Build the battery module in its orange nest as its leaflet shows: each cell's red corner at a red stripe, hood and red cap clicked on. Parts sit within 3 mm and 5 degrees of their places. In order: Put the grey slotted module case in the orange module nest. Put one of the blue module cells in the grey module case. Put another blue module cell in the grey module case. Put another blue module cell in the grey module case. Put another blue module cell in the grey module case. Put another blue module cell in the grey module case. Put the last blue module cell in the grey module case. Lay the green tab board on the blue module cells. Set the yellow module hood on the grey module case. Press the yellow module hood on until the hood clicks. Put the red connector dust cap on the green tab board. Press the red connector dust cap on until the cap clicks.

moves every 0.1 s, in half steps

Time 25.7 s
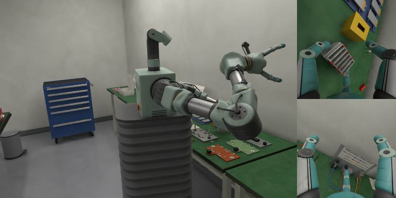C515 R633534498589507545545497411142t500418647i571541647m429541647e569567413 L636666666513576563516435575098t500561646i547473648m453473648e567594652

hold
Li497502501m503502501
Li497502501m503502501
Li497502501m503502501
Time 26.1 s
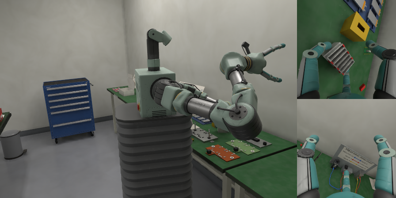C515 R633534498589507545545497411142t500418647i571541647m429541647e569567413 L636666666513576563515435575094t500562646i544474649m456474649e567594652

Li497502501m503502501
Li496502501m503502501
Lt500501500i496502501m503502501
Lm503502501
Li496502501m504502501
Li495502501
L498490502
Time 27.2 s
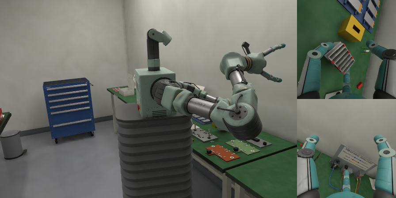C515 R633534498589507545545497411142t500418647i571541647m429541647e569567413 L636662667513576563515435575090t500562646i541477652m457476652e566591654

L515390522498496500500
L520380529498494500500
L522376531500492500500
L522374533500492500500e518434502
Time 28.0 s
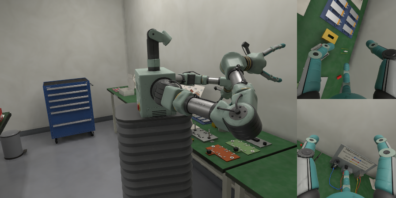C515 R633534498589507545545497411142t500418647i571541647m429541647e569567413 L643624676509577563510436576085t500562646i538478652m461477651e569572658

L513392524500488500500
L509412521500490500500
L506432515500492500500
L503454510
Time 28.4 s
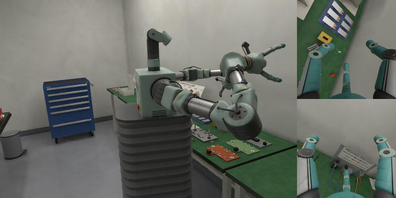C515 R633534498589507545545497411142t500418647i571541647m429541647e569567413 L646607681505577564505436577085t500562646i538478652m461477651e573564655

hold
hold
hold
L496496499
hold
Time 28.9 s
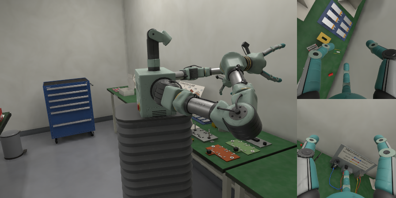C515 R633534498589507545545497411142t500418647i571541647m429541647e569567413 L646604681504577564504436577085t500562646i538478652m461477651e573563654

L496498499t500483500i502500495m500500495
L493512493498504500500t500492500i509495495m492496495
L490528486496510497500t500501500i515492496m486492496
L485552478492516497500
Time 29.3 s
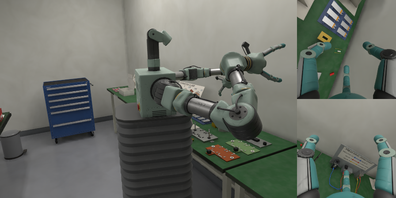C515 R633534498589507545545497411142t500418647i571541647m429541647e569567413 L645607680506578563507437577095t500557647i547473647m452473647e572564655

L480572471491520495500t500506500
L477592463491522495500
L474604456492520497500
L474612452496516497500
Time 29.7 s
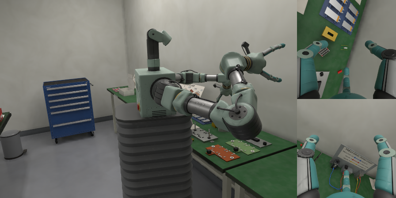C515 R633534498589507545545497411142t500418647i571541647m429541647e568567413 L642622674515580558514440579104t500560647i552470647m448470647e566571661

L475614450498512500500
L475614448502508500500e498556488
L477612448506504501500e509554475
L479600449508500503500
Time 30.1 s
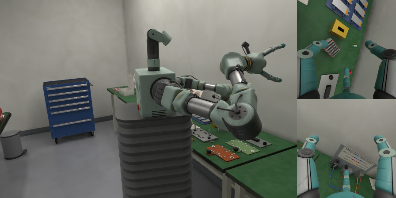C515 R633534498589507545545497411142t500418647i571541647m429541647e569567413 L639639667518579558517439577105t500560647i552470647m448470647e565580660

L480588455510498503500
L485566464508498503500
L487548474506498501500
L492526485504498501500
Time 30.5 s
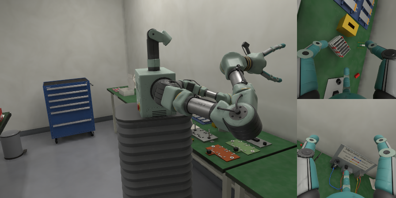C515 R633534498589507545545497411142t500418647i571541647m429541647e569567413 L637652660516577562518436575105t500560647i552470647m448470647e567587655

hold
L496502497
hold
hold
hold
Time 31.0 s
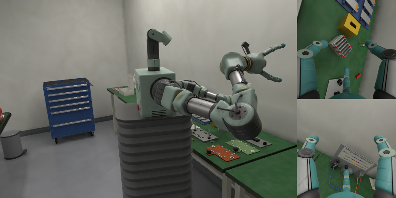C515 R633534498589507545545497411142t500418647i571541647m429541647e569567413 L637653659515576563517435574105t500560647i552470647m448470647e568588654

L499508510
L502520518500498500500
L504536531
L505544539500496500500
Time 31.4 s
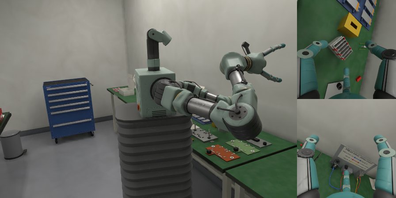C515 R633534498589507545545497411142t500418647i571541647m429541647e569567413 L637656661515576563517435574105t500560647i552470647m448470647e568590653

L506548543
L505546541
L505538535500500500500
L502530529
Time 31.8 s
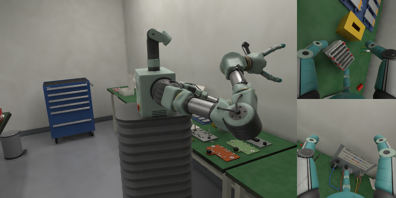C515 R633534498589507545545497411142t500418647i571541647m429541647e569567413 L639665669513576563516435574105t500560647i552470647m448470647e568593651

hold
L499506508
hold
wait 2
Lt500502500i493504500m507504500
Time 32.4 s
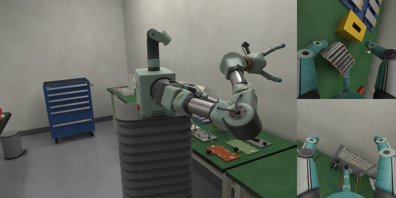C515 R633534498589507545545497411142t500418647i571541647m429541647e569567413 L639667670513576563516435574105t500560647i552470647m448470647e568594650

Li494504501m506503501
Lt500501500i497502502m503501502
Li497501502m503502502
Li497501502
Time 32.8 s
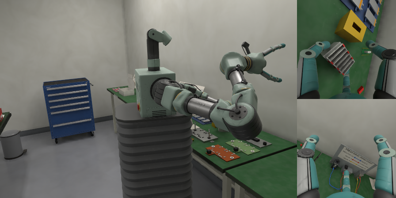C515 R633534498589507545545497411142t500418647i571541647m429541647e569567413 L639667670514576563516435574098t500562647i547473649m452472648e568594650

Lm503502502
Li497502501m503502501
Li497502501m503502501
Li496502501m504502501
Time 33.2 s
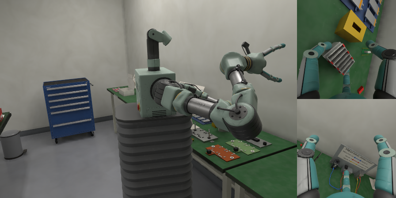C515 R633534498589507545545497411142t500418647i571541647m429541647e569567413 L639667670514576563516435574093t500562647i544475650m456475650e568594650

Li496503501m504502501
Lt500501500i496503501m504502501
Li495503501m504502501
Lm504502501
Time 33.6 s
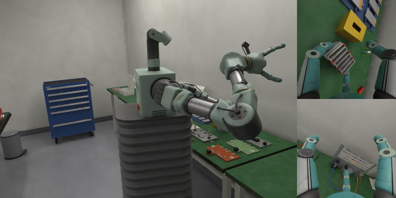C515 R633534498589507545545497411142t500418647i571541647m429541647e569567413 L639667670514576563516435574090t500562647i542477651m458476651e568594650

Li495502500m505502501
L496490499
L496474499
L500450500m505501500
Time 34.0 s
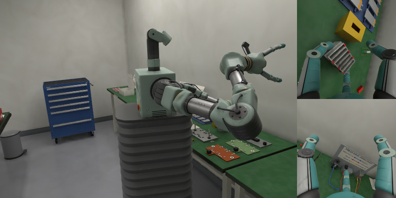C515 R633534498589507545545497411142t500418647i571541647m429541647e569567413 L639666670514576563516435574090t500562647i542477652m458477652e568594651

L508428501
L516406500500502500500
L526390500500504500500
L533380498
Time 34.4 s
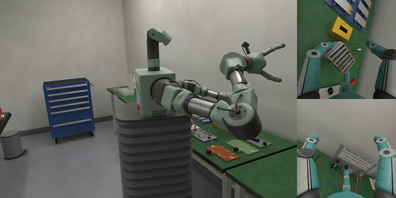C515 R633534498589507545545497411142t500418647i571541647m429541647e569567413 L641653670514576563517435574090t500562647i542477652m458477652e568588654

L536376501500506500500
L535374507500506500500
L533374513500506500500e521436497
L525376524500506500500e518432500
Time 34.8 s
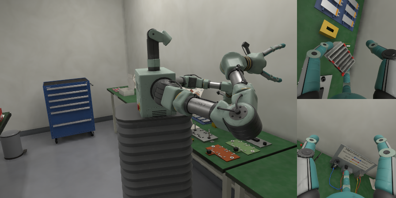C515 R633534498589507545545497411142t500418647i571541647m429541647e569567413 L649630671517576562520435574090t500562647i542477652m458477652e571578655

L519380535500508500500e507436507
L510392546500510500500
L501408555500510500500
L495428552500510500500
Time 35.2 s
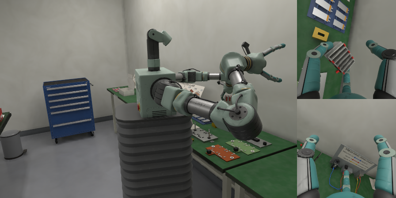C515 R633534498589507545545497411142t500418647i571541647m429541647e569567413 L651615678519576562523435573090t500562647i542477652m458477652e570569657

L494446546
L494464529500504500500
L496478516500502500500
hold
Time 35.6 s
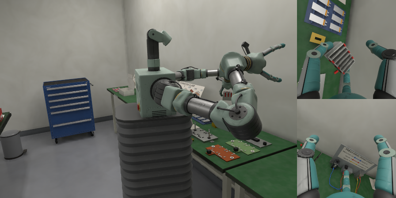C515 R633534498589507545545497411142t500418647i571541647m429541647e569567413 L650608684521577561526436572090t500562647i542477652m458477652e568565660

hold
hold
hold
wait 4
B500501500
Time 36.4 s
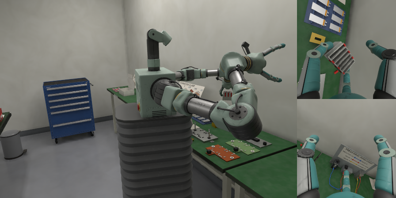C515 R633534498589507545545497411142t500418647i571541647m429541647e569567413 L650608684521576561526436572090t500562647i542477652m458477652e568565660

B498505501
L496498499 B496512503
B495518504
B493524505
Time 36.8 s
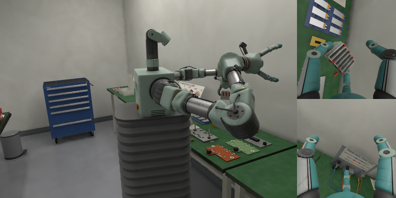C515 R631534503589507545546497411142t500418647i571541647m429541647e568567418 L647608690521576561525435572090t500562647i542477652m458477652e565565665

B491530507
L495498503 B489536509
B487541510
B485546510
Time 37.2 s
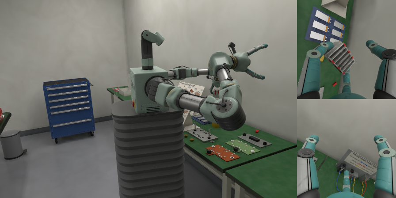C515 R625534523588507548548497412142t500418647i571541647m429541647e564567434 L636608709519576562523436573090t500562647i542477652m458477652e555565680

B484550511
B483555513
B482558514
B481562514
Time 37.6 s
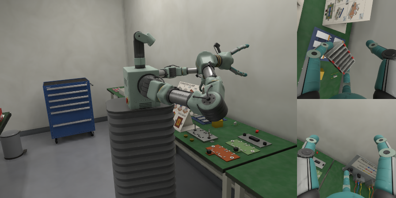C515 R615534550586507551551497414142t500418647i571541647m429541647e558567458 L619608736517576562521436574090t500562647i542477652m458477652e540565704

B480564515
B479567515
B478568516
B478569516
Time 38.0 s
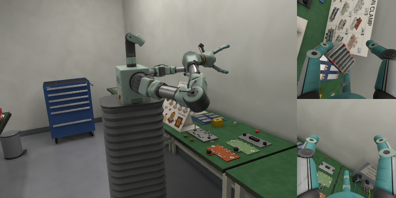C515 R601534582583507555555497417142t500418647i571541647m429541647e548567487 L596608769514576563517436574090t500562647i542477652m458477652e520565732

B478570516
B478570516
B478569516
B478568516
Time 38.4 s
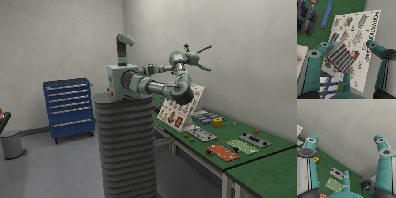C515 R585534615581507559559497419142t500418647i571541647m429541647e537567517 L572608801511577563514436575090t500562647i542477652m458477652e497565761

B479567515
B480564515
B481561514
B481558514
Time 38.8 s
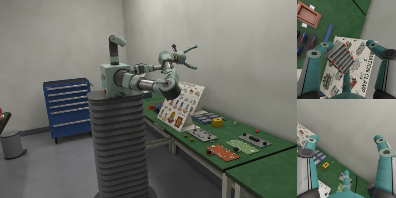C515 R569534645578507562563496422142t500418647i571541647m429541647e526567545 L548608830508577564510436576090t500562647i542477652m458477652e475565787

B483555513
B484550512
B486545510
B487541509
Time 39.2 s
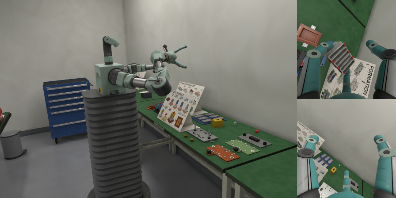C515 R556534667576507565565496424142t500418647i571541647m429541647e516567567 L529608851506577564508436576090t500562647i542477652m458477652e456565806

B489536508
B491530507
B493523505
B495517504
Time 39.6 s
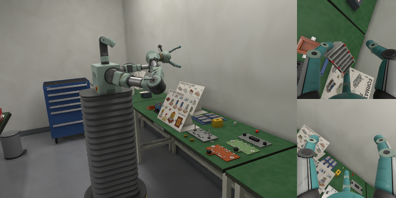C515 R549534679575507566567496425142t500418647i571541647m429541647e509567579 L517608863505577564506436576090t500562647i542477652m458477652e445565817

B496511503
B498506501
hold
hold
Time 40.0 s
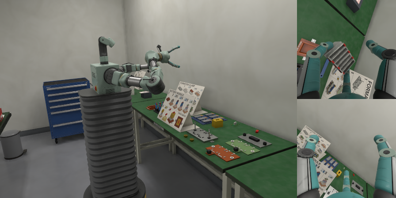C515 R547534681574507566567497426142t500418647i571541647m429541647e508567582 L516608865505577564506436576090t500562647i542477652m458477652e442565820

hold
hold
hold
L487510495500496500500
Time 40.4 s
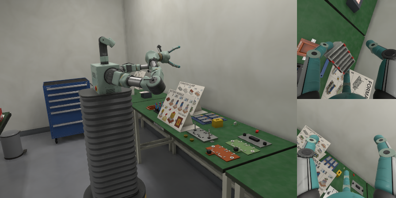C515 R548534681574507567567497426142t500418647i571541647m429541647e508567582 L516608865504576564506436576090t500562647i542477652m458477652e442565820

L478524484500492500500
L468544473500484500500
L463560465500480500500
R498498499 L462580456500474500500
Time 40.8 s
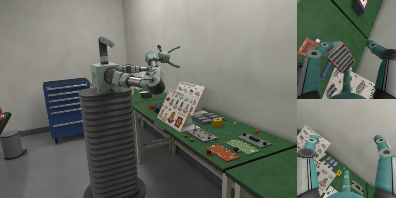C515 R548534681574507566567497426142t500418647i571541647m429541647e508567582 L511616861499576564500436576090t500562647i542477652m458477652e441568821

L463596449500472500500
L465606448500468500500
L468612452500468500500
L470614459500466500500
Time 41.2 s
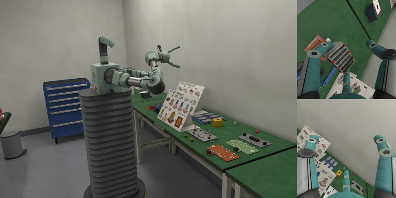C515 R548534681574507566567497426142t500418647i571541647m429541647e508567582 L505634853488576563486435575090t500562647i542477652m458477652e442576819

L471614466500466500500
L473606476500468500500
L477594484500472500500
L481572490500480500500
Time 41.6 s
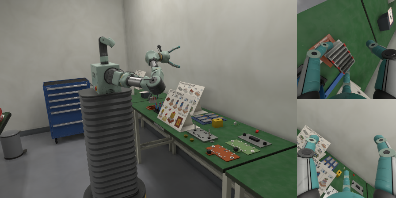C515 R548534681574507566567497426142t500418647i571541647m429541647e508567582 L501651849476576560473435571090t500562647i542477652m458477652e446586813

L485552494500486500500
L491528496500492500500
hold
L496500498500498500500
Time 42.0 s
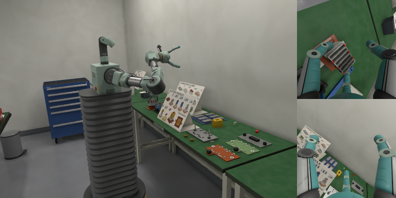C515 R548534681574507567567497426142t500418647i571541647m429541647e508567582 L500657848473576559470435570090t500562647i542477652m458477652e448590811

hold
hold
hold
L497508503499500497500
L498518506500500496500
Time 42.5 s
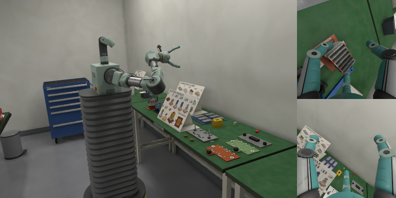C515 R548534681574507566567497426142t500418647i571541647m429541647e508567582 L500658849473576559469435570090t500562647i542477652m458477652e448590810

L498528506
L497526501
L498518499
L496508498
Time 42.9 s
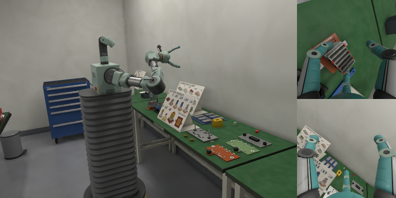C515 R548534681574507566567497426142t500418647i571541647m429541647e508567582 L500662849474577559468436570090t500562647i542477652m458477652e449592809

hold
hold
hold
hold
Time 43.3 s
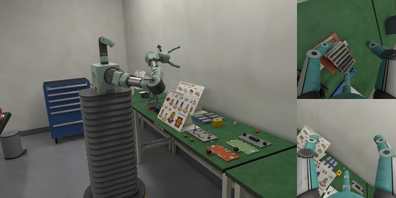C515 R548534681574507567567497426142t500418647i571541647m429541647e508567582 L500662849474577559468436570090t500562647i542477652m458477652e449593809

hold
L496506498501502498500
L496512498
L496514498
hold
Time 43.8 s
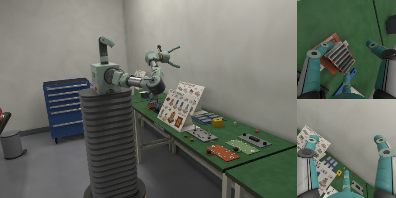C515 R548534681574507567567497426142t500418647i571541647m429541647e508567582 L500664849475577559469436570090t500562647i542477652m458477652e448593809

hold
hold
hold
Li508496500m492496500
hold
